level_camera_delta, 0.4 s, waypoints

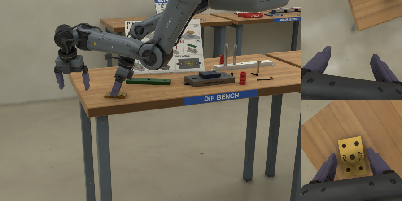R -163 539 1704, -38 93 4, 10 0 100, 72. L -302 449 1494, 6 97 24, 98 -1 -19, 94. Base. Camera 566, 0 32 95, 100 1 0

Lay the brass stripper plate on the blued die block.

R498508501500500500500 L500500500 B500500500
